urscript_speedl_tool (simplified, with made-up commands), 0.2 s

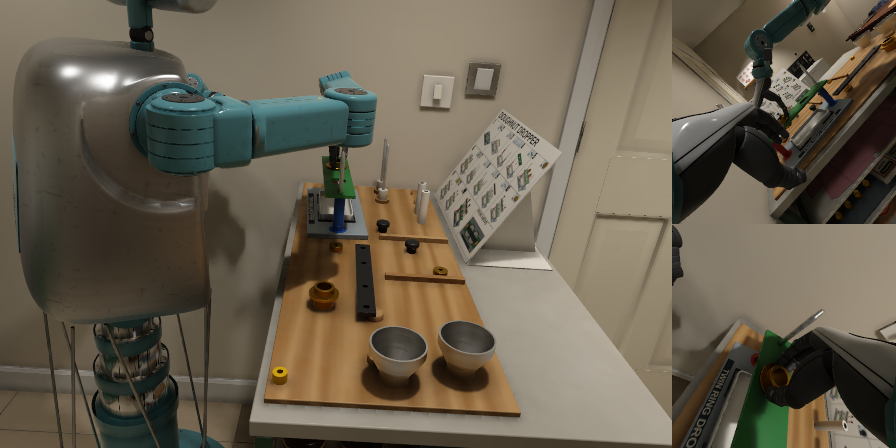R 26 396 1286, 0 100 0, 25 0 97, 36, tips 15 22 124, 21 72 125, 4 73 125. L -182 390 1315, 41 91 -11, -88 43 22, 54, tips 15 -12 125, 21 -81 126, 4 -82 125. Base. Camera 532, 3 41 91, 100 -7 0

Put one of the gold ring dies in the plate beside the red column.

right: speedl(in_tool([0.000, 0.000, 0.000, 0.00, 0.00, 0.00]), a=5)
right: rq_move(123)
right: set_thumb([-0.003, -0.026, -0.002])
right: set_index([0.001, 0.022, -0.001])
right: set_middle([0.001, 0.017, -0.002])
left: speedl(in_tool([0.000, 0.000, 0.000, 0.00, 0.00, 0.00]), a=5)
left: rq_move(110)
left: set_thumb([0.000, 0.000, 0.000])
left: set_index([0.000, 0.000, 0.000])
left: set_middle([0.000, 0.000, 0.000])
set_base([0.000, 0.000, 0.00])
